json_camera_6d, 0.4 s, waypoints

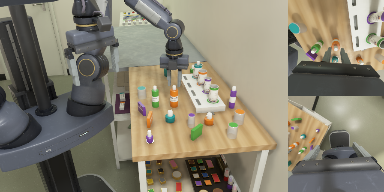R -127 -60 655, 5 88 48, -76 34 -55, 110. L 127 -54 1026, 6 88 48, 96 9 -27, 30. Base. Camera 564, -5 -88 -48
{"right": {"position": [-0.127, -0.060, 0.655], "rotation": [0.642, 0.338, -0.688, -0.765, 0.343, -0.546], "gripper": 0.110}, "left": {"position": [0.127, -0.054, 1.026], "rotation": [0.278, -0.473, 0.836, 0.959, 0.086, -0.270], "gripper": 0.030}, "base": [0.000, 0.000, 0.000]}

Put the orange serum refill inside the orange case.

{"right": {"position": [-0.126, -0.060, 0.655], "rotation": [0.642, 0.338, -0.688, -0.765, 0.343, -0.545], "gripper": 0.110}, "left": {"position": [0.128, -0.043, 1.035], "rotation": [0.277, -0.475, 0.835, 0.959, 0.086, -0.270], "gripper": 0.000}, "base": [0.000, 0.000, 0.000]}
